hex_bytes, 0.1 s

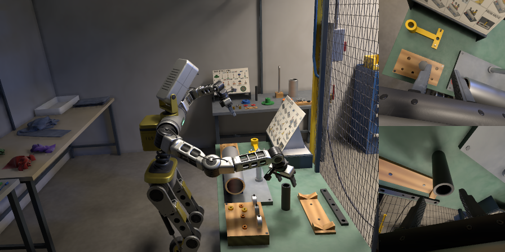R 400 835 1328, 35 89 31, -67 0 75, 68. L 227 675 1956, 41 91 -5, 10 -10 -99, 42. Base. Camera 1775, -3 35 94, 100 10 0

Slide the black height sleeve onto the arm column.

7F08187DE80080080061F8008008008008008009EB800800800
